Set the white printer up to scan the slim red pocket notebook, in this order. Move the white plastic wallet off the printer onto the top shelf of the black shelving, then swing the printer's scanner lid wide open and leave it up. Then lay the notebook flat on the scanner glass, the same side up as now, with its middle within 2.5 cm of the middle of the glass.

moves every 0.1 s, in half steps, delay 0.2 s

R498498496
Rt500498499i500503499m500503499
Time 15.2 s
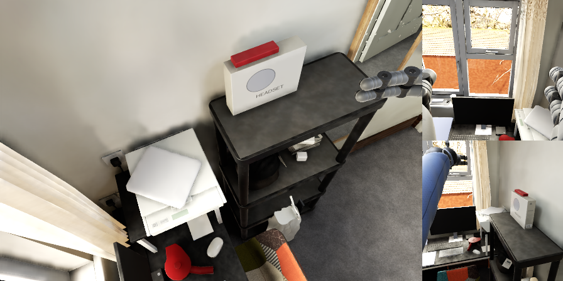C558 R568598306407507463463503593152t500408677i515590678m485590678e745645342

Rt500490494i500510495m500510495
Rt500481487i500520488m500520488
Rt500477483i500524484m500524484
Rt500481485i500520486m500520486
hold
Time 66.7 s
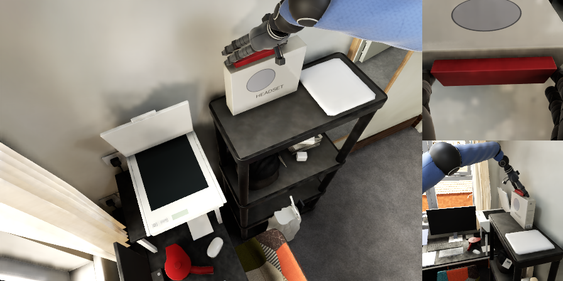C558 R521652420477580556405494469152t500408676i515589678m485590678e641593330

Rt500505502i500498501m500499501
Rt500508504i500493503m500497502
Rt500510503m500493502
R499492494t500511502i500491502m500494501
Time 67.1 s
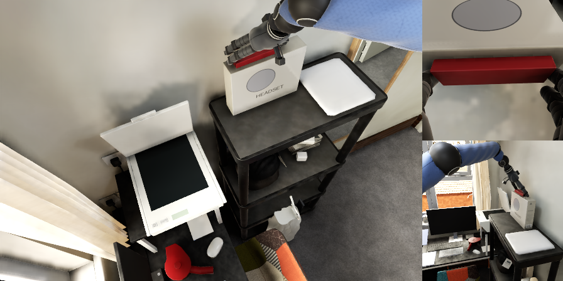C558 R521652420477580556405495469148t500414677i515585678m485584679e641593330

R499482492m500496501
R501468488i500489503
R504454484i500487503m500498500e496482485
R504454482i500486504m500498500e495474477
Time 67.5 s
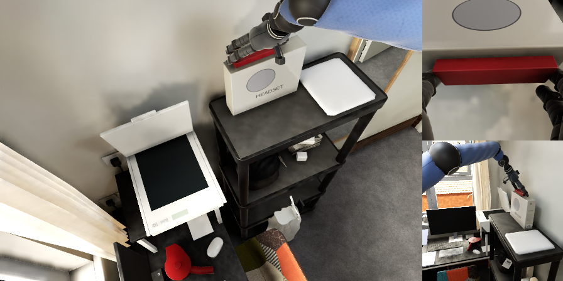C558 R521650420477580556405495469140t500419678i515586678m485576681e641592329

R502462484e491476477
R499478488e490488487
Re490500497
hold
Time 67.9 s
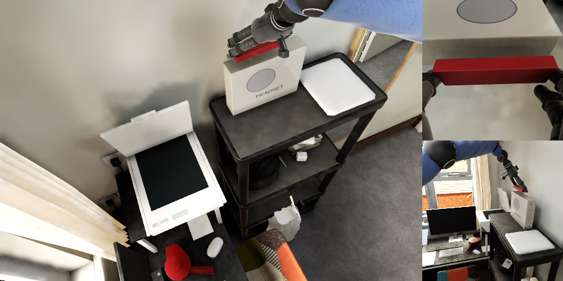C558 R522643418477580556405494469139t500418677i515585678m485574681e641587325

R500498500
hold
R494494485500496500500
R482496468500492500500
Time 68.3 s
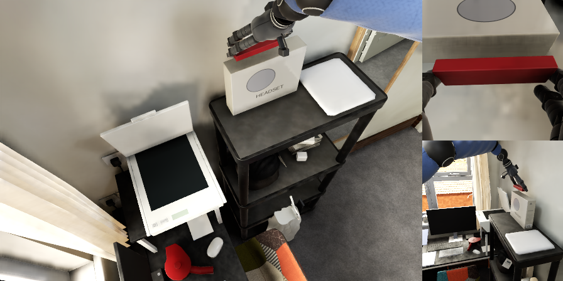C558 R522642418477580555405494469139t500418677i515585678m485574681e641586325

R466496446500486500500
R449498425500482500500
R438502412500476500500
R432508409500474500500e487502494
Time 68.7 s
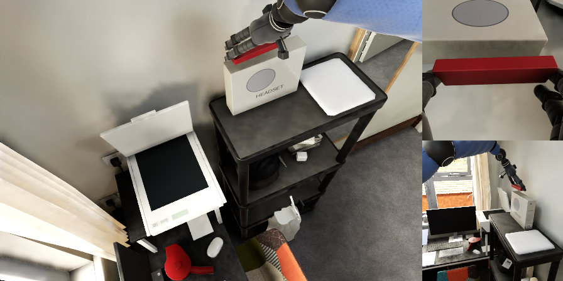C558 R518642411473580554408494462139t500418677i515585678m485574681e642585324

R430518411500476500500e482506496
R428528415500478500500e474514501
R425542418500478500500e469522506
R426552427498480502500e465528508
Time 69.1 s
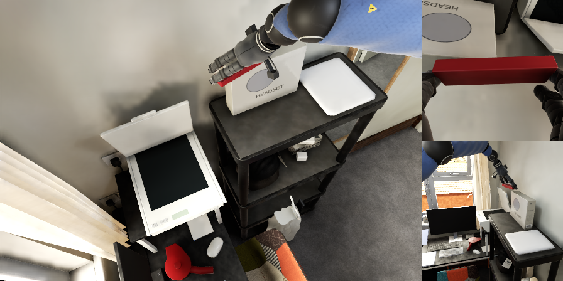C558 R505644395466580549414495449139t500418677i515585678m485574681e640584323

R427564435498482502500
R430570443500486500500
R432578447500488500500
R435582454500490500500
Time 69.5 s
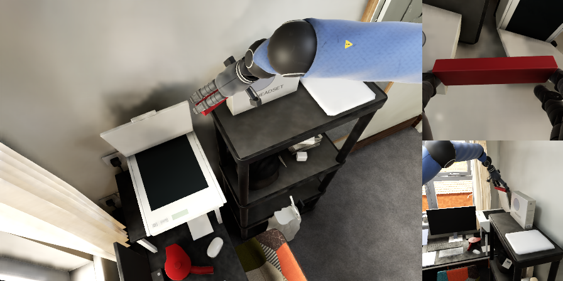C558 R490655380459580544422494438139t500418677i515585678m485574681e633588323

R435584458500490502500e449550508
R434586460500490502500e447550504
R436584460500490502500
R436588460500492500500
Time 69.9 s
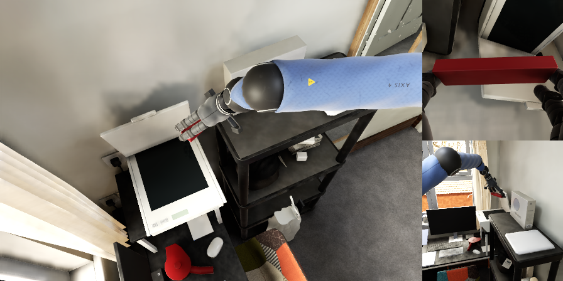C558 R476673371456580541427494432139t500418677i515585678m485574681e623597324

R436586460500492500500
R436586460502490500500e440558495
R440584467502492502500e444558493
R441586471500492502500e442564493
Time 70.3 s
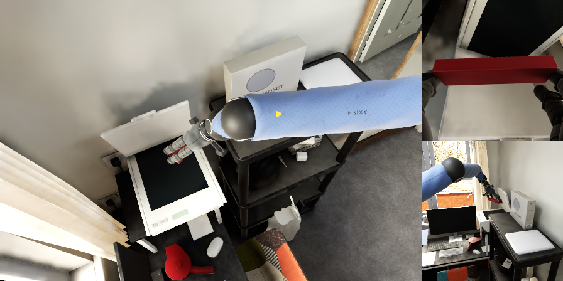C558 R461694362454580537432494427139t500418677i515585678m485574681e608610324

R444586483500494502500
R448584496
R453582508502498500500
R457578519
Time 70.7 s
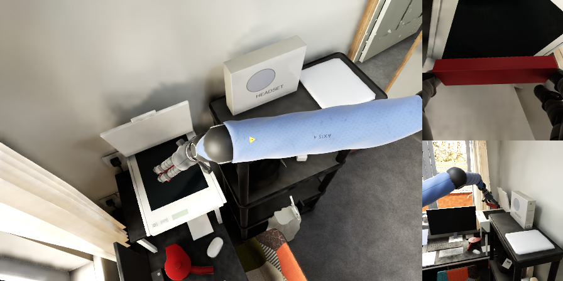C558 R448712358451580535436494424139t500418677i515585678m485574681e596623322

R463570524e457570487
R471566523e461562485
R480548516
R491532511
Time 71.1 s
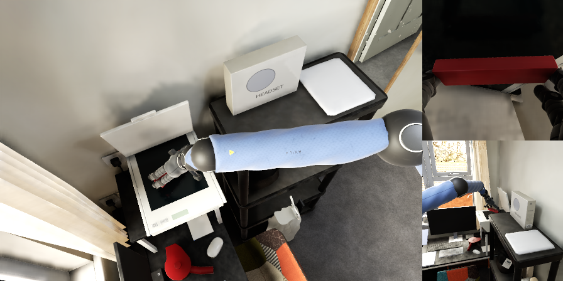C558 R440727361452580534436495423139t500418677i515585678m485574681e589634319

R498516504i500486503
hold
hold
hold
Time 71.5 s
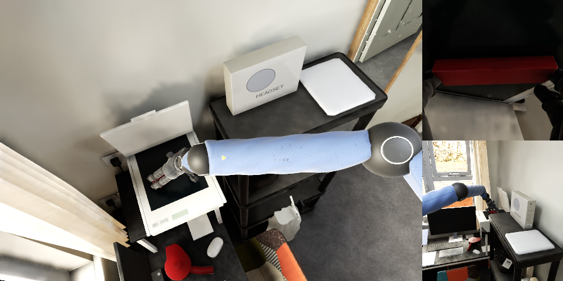C558 R437735364451580535436495423139t500418677i515585678m485574681e585640318

R502502500t500506502i500490503
Rt500502500i500497501
Rt500499500i500501500m500501500
Rt500498500i500502500m500503500
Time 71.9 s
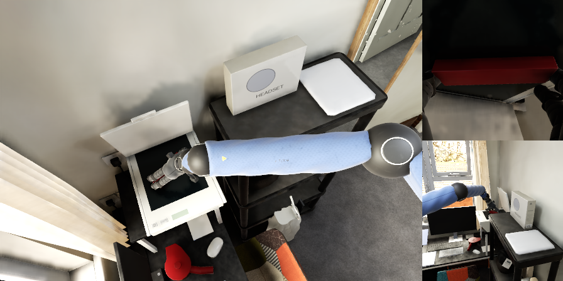C558 R436735364451580535436495423140t500417677i515585678m485574681e584640318

Rt500497500i500503500m500504500
Rt500495500i500504500m500505500
R504500498498500502500t500492500i500503501m500510499
Rt500492500m500510499
Rt500495499m500508498
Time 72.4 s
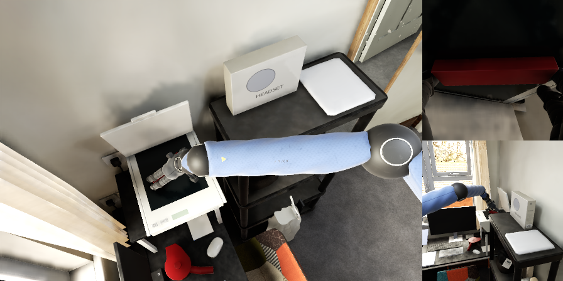C558 R436735364451580535436495423150t500412677i515590677m485580681e584640317

Rt500498499
R504494497m500502499
R507482495t500500499
R511466489t500501500
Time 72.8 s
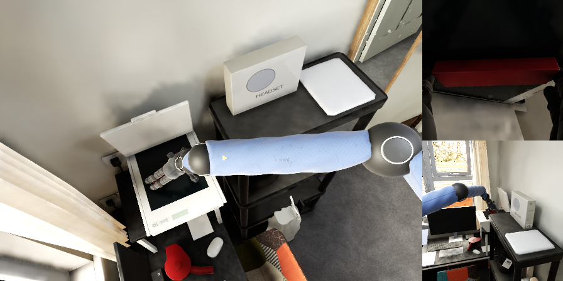C558 R437736364451580535436495423152t500406676i515591678m485589679e585640318

R522446483t500502501
R534432472e531450510
R551426460e544436515
R563426447
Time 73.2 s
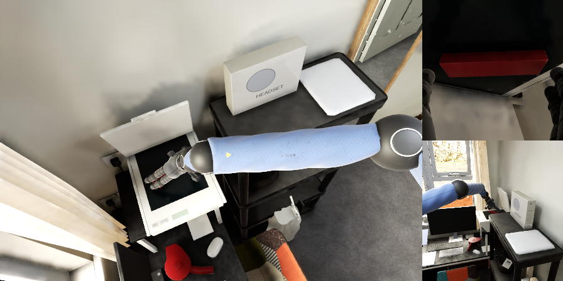C558 R441726361451580535436494423152t500407676i515591678m485590678e590632320

R569426444
R567430446
R558438453
R547448459e536458504
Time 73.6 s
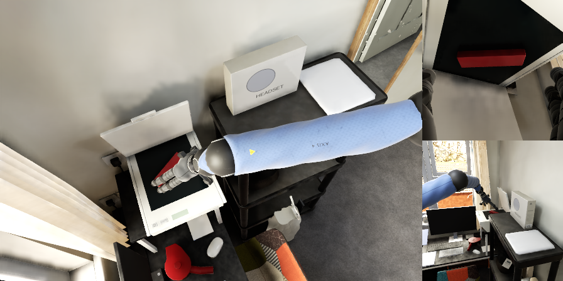C558 R452713351450579535436494423152t500408677i515591678m485590678e600621324

R532462470e524468499
R521476478
R510488487
hold
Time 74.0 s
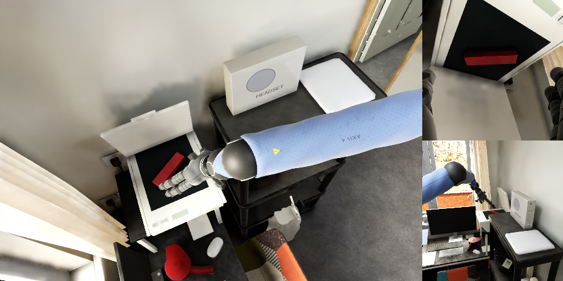C558 R461704344450579535436494423152t500408677i515591678m485590678e609611325

hold
hold
hold
hold
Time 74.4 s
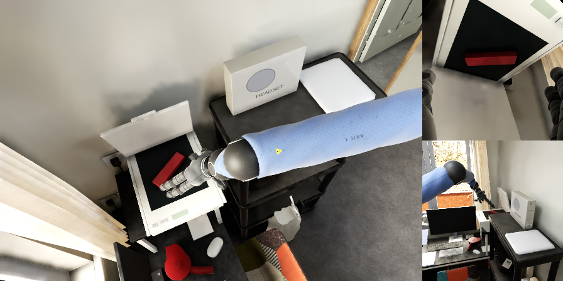C558 R462703343451580535436494423152t500408677i515591678m485590678e610610325

R502496496
hold
hold
R500498496
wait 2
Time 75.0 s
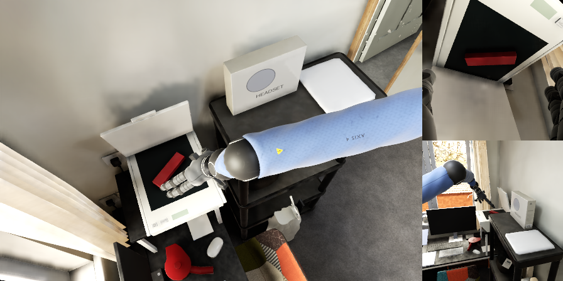C558 R462703343451580535436494423152t500408677i515591678m485590678e610610325

hold
hold
hold
hold
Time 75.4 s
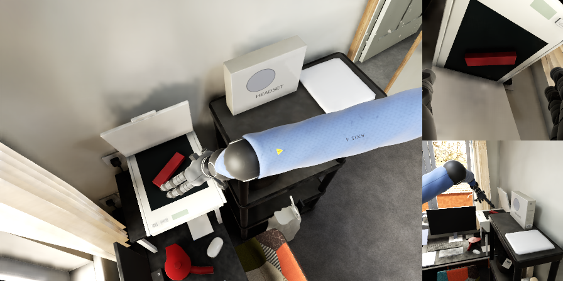C558 R462703343451580535436494423152t500408677i515591678m485590678e610610325

hold
hold
hold
hold
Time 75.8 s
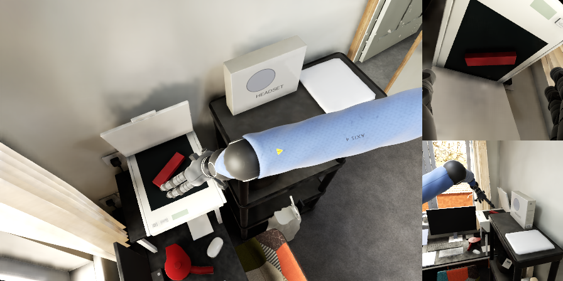C558 R462703343451580535436494423152t500408677i515591678m485590678e610610325

done
